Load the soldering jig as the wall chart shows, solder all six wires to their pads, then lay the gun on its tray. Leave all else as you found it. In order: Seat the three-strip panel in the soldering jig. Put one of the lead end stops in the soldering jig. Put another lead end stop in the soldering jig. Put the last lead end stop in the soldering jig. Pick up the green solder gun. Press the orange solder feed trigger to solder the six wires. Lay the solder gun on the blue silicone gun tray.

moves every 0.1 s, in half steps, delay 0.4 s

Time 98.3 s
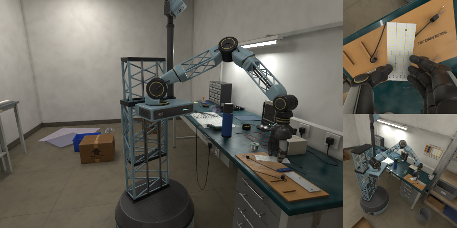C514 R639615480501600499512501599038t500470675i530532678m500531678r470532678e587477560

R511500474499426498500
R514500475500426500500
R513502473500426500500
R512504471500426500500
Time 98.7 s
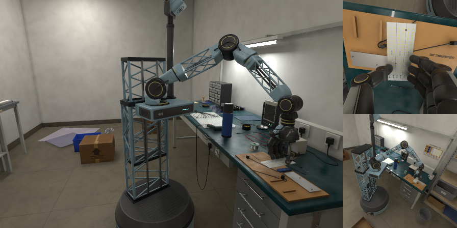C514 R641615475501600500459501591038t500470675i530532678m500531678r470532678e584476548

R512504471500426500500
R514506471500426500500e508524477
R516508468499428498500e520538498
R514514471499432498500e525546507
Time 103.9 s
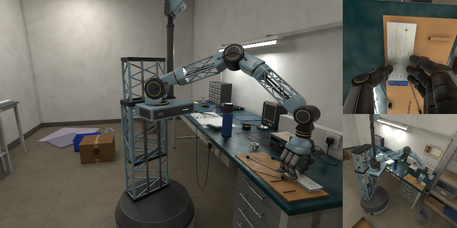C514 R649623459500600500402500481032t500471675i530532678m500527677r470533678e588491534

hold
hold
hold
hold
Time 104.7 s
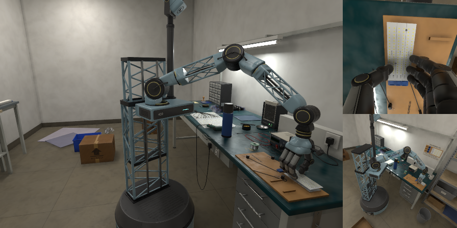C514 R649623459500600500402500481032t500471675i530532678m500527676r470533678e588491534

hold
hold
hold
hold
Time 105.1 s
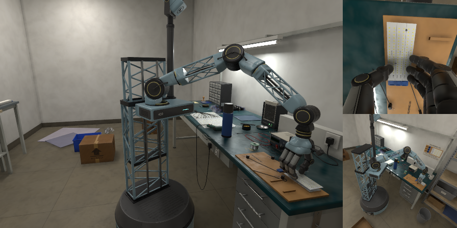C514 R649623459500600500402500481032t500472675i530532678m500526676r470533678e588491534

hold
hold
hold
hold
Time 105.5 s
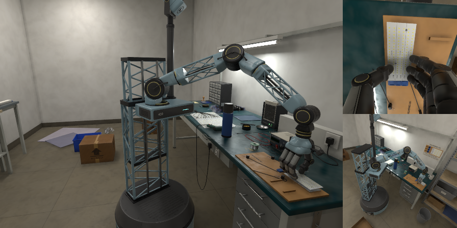C514 R649623459500600500402500481031t500472675i530532678m500526676r470533678e588491534

hold
hold
hold
hold
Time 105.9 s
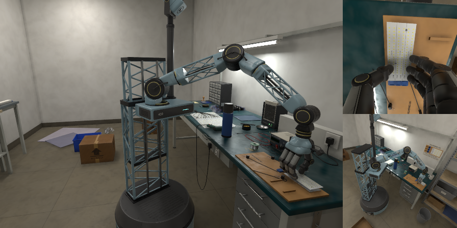C514 R649623459500600500402500481031t500472675i530532678m500526676r470532678e588491534

hold
hold
hold
hold
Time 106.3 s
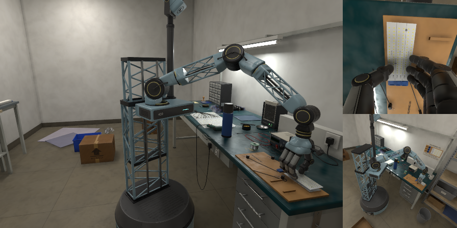C514 R649623459500600500402500481031t500472675i530532678m500526676r470532678e588491534

hold
hold
hold
hold
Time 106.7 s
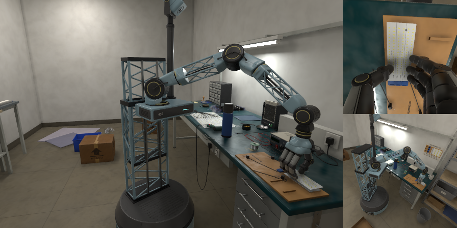C514 R649623459500600500402500481031t500472675i530532678m500526676r470532678e588491534

hold
hold
hold
hold
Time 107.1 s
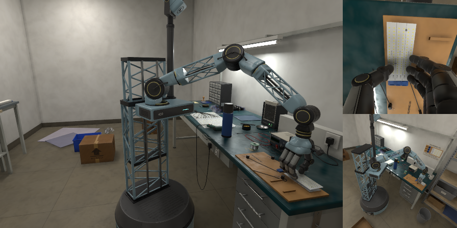C514 R649623459500600500402500481031t500472675i530532678m500526676r470532678e588491534

hold
hold
hold
hold
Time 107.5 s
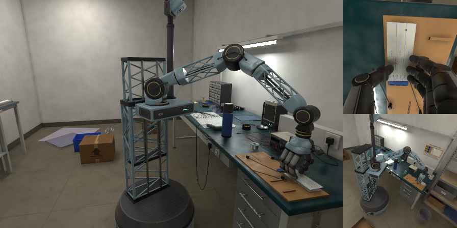C514 R649623459500600500402500481031t500472675i530532678m500526676r470532678e588491534

hold
hold
hold
hold
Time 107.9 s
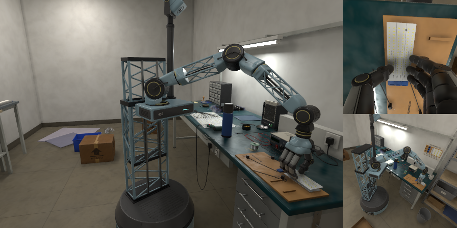C514 R649623459500600500402500481031t500472675i530532678m500526676r470532678e588491534

hold
hold
hold
hold
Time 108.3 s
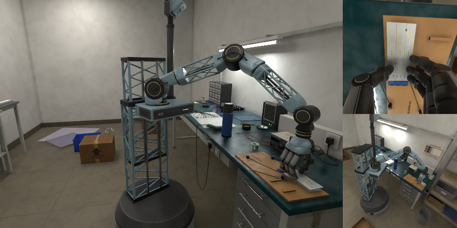C514 R649623459500600500402500481031t500472675i530532678m500526676r470532678e588491534

hold
hold
hold
hold
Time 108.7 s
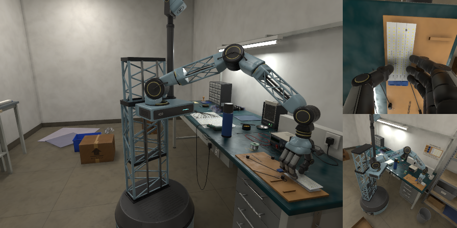C514 R649623459500600500402500481031t500472675i530532678m500526676r470532678e588491534

hold
hold
hold
hold
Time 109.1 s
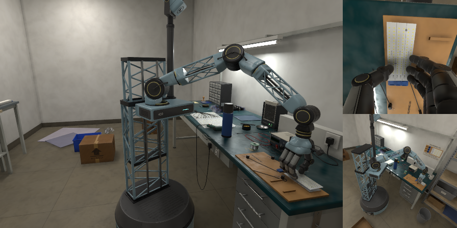C514 R649623459500600500402500481031t500472675i530532678m500526676r470532678e588491534

hold
hold
hold
hold
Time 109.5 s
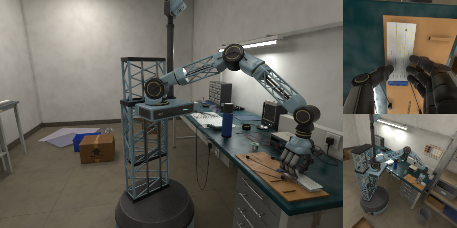C514 R649623459500600500402500481031t500472675i530532678m500526676r470532678e588491534

hold
hold
hold
hold
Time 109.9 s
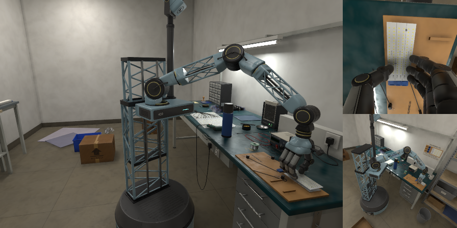C514 R649623459500600500402500481031t500472675i530532678m500526676r470532678e588491534

hold
hold
hold
hold
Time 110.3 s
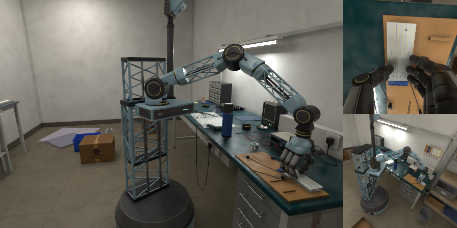C514 R649623459500600500402500481031t500472675i530532678m500526676r470532678e588491534

hold
hold
hold
hold
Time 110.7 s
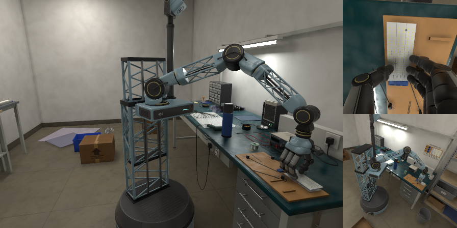C514 R649623459500600500402500481031t500472675i530532678m500526676r470532678e588491534

hold
hold
hold
hold
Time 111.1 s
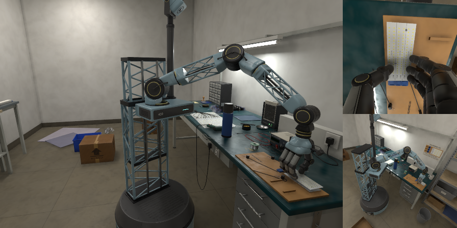C514 R649623459500600500402500481031t500472675i530532678m500526676r470532678e588491534

hold
hold
hold
hold
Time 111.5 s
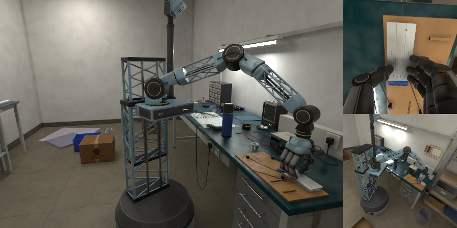C514 R649623459500600500402500481031t500472675i530532678m500526676r470532678e588491534

hold
hold
hold
hold
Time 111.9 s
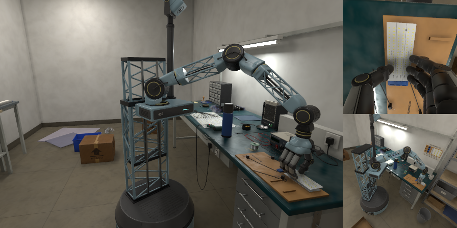C514 R649623459500600500402500481031t500472675i530532678m500526676r470532678e588491534

hold
hold
hold
hold
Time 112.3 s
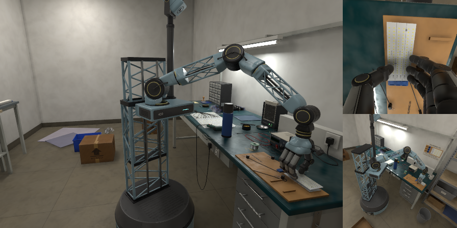C514 R649623459500600500402500481031t500472675i530532678m500526676r470532678e588491534

hold
hold
hold
hold
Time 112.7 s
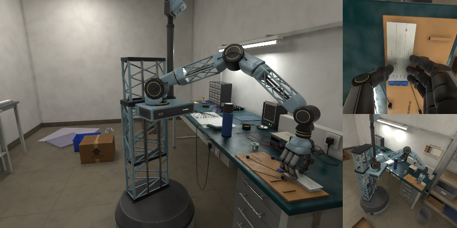C514 R649623459500600500402500481031t500472675i530532678m500526676r470532678e588491534

hold
hold
hold
hold
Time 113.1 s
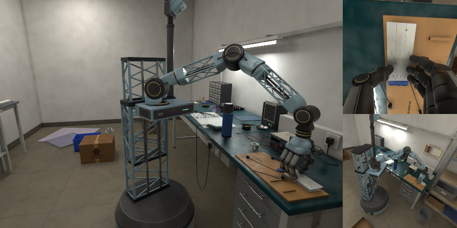C514 R649623459500600500402500481031t500472675i530532678m500526676r470532678e588491534

hold
hold
hold
hold
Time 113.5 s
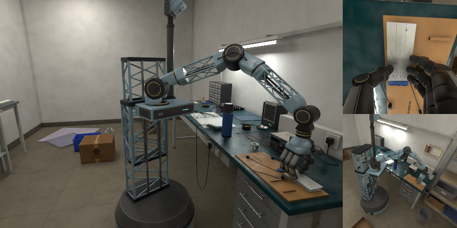C514 R649623459500600500402500481031t500472675i530532678m500526676r470532678e588491534

hold
hold
hold
hold
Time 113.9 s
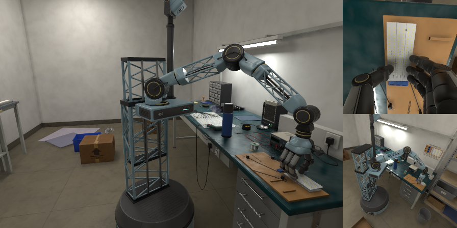C514 R649623459500600500402500481031t500472675i530532678m500526676r470532678e588491534

hold
hold
hold
hold
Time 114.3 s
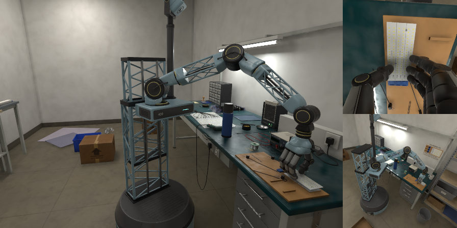C514 R649623459500600500402500481031t500472675i530532678m500526676r470532678e588491534

hold
hold
hold
hold
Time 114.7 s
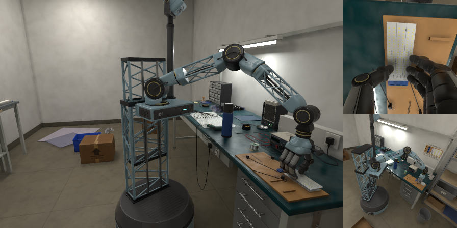C514 R649623459500600500402500481031t500472675i530532678m500526676r470532678e588491534

hold
R500502500500498500500
R500504500499496502500
R499506498
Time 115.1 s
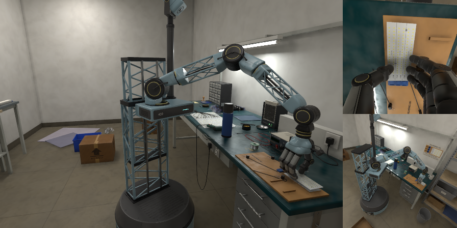C514 R649623459500600500402500481031t500472675i530532678m500526676r470532678e588491534

R500506500
R500506500
R500506500
R500508500
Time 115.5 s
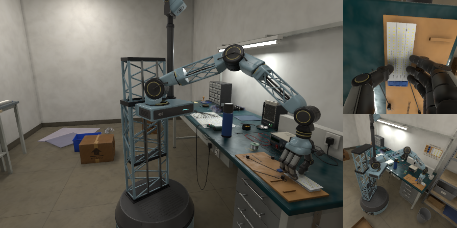C514 R649624459498600500402499479031t500472675i530532678m500526676r470532678e588492534

R500508500
R500506500
R498506501
R498504501
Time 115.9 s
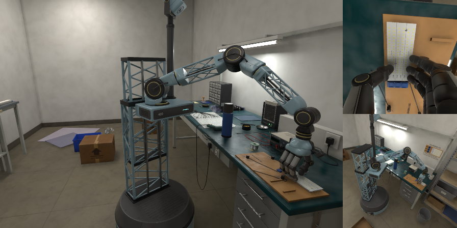C514 R649626459498600500402499479031t500472675i530532678m500526676r470532678e589493534

R498504501
R500500500 B500500500
hold
hold
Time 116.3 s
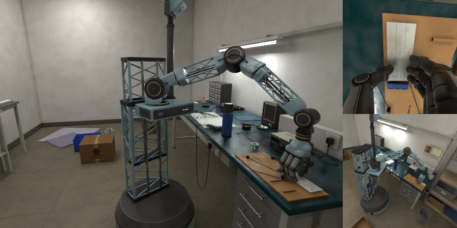C514 R649627459499600500402499479031t500472675i530532678m500526676r470532678e589493534

hold
hold
hold
hold
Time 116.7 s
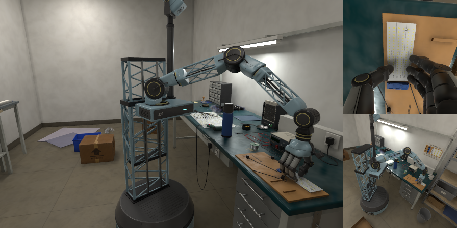C514 R649627459499600500402499479031t500472675i530532678m500526676r470532678e589493534

hold
hold
hold
hold
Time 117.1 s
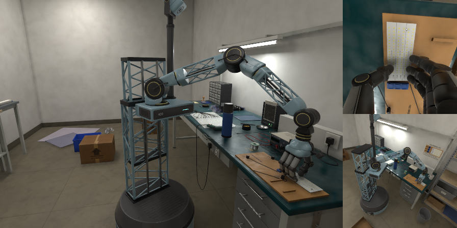C514 R649627459499600500402499479031t500472675i530532678m500526676r470532678e589493534

hold
hold
hold
hold
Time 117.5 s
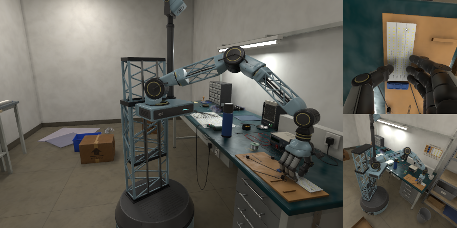C514 R649627459499600500402499479031t500472675i530532678m500526676r470532678e589493534

hold
hold
hold
hold
